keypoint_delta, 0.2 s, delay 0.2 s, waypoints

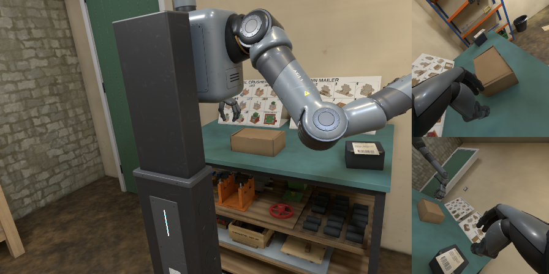R 543 217 819, -8 76 64, -12 -65 75, 37, tips 16 20 124, 26 74 125, 6 73 125, -15 73 121. L 84 348 1365, 0 100 0, -90 0 43, 36, tips 17 -20 123, 26 -73 125, 6 -73 125, -15 -74 121. Base. Camera 482, -3 30 95, 99 10 0

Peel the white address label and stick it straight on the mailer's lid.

R502590490496488522496472518t500500500i500500500m500500499r500500500 L500501500503500499495501503t500500501i500500500r500500500 B500500500
